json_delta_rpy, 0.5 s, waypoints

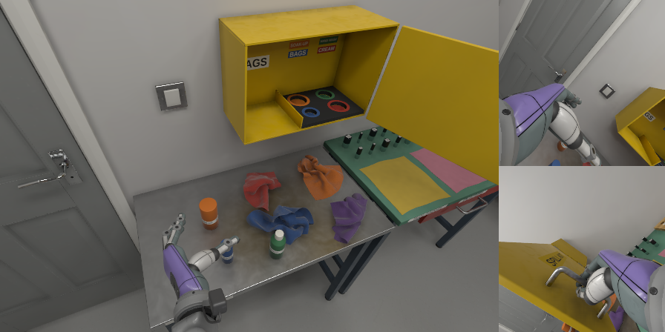R 461 -563 401, 29 96 0, 96 -29 0, 0, tips 15 44 122, 20 58 126, 4 52 123, -12 54 120. L 554 249 371, 70 -67 -26, -69 -72 0, 96, tips 15 12 123, 21 -106 124, 4 -106 125, -13 -107 122. Base. Camera 268 280 824, 66 -27 -70, -36 -93 2

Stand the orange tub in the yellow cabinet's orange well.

{"right": {"position": {"x": 0.9, "y": 0.3, "z": -0.4}, "rotation": {"roll": 0.0, "pitch": 0.0, "yaw": 0.1}, "grip": 0.50, "thumb": {"thumb_x": -0.6, "thumb_y": -28.8, "thumb_z": 2.6}, "index": {"index_x": 0.7, "index_y": 20.6, "index_z": -1.0}, "middle": {"middle_x": 0.0, "middle_y": 25.4, "middle_z": 1.9}, "ring": {"ring_x": 0.0, "ring_y": 24.6, "ring_z": 1.8}}}
